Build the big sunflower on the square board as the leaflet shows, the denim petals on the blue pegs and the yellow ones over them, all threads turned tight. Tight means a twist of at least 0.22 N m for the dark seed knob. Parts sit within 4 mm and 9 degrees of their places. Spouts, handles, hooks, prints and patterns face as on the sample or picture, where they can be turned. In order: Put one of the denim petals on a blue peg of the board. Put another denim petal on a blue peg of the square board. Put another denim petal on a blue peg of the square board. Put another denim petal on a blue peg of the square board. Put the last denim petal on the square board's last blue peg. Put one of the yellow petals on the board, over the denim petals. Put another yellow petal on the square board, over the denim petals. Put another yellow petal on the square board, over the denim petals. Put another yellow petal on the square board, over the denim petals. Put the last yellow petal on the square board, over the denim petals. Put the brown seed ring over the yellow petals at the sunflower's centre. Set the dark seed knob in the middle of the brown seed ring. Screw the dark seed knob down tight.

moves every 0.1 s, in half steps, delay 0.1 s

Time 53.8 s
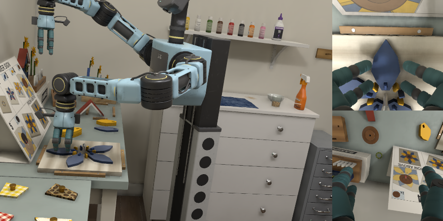C515 R385553623500600500534500406112t519434631i519566631m481566631r481434631e433512681 L429618537500600500486500599044t519529614i519470614m481469615r481529613e500557508

L534444606
L540460623500502500500
L543474631500504500500
L544484632
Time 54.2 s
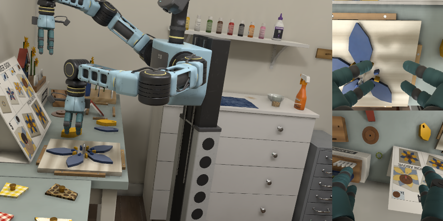C515 R385553623500600500534500406112t519434631i519566631m481566631r481434631e433512681 L434611552499600500487500599043t519530614i519471614m481470614r481529613e498555509

L544492635
L544496635501502499500
L545500637501502499500
L545502634501504499500
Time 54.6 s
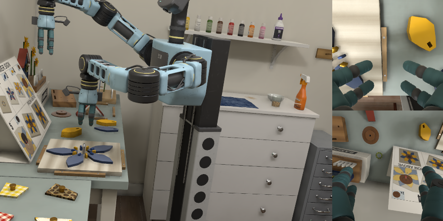C515 R385553623500600500534500406112t519434631i519566631m481566631r481434631e433512681 L441609577500600499489501599043t519530614i519471613m481470614r481529613e488556516

L545506634
L544514632
L544522632503502500500
L541536624503504500500
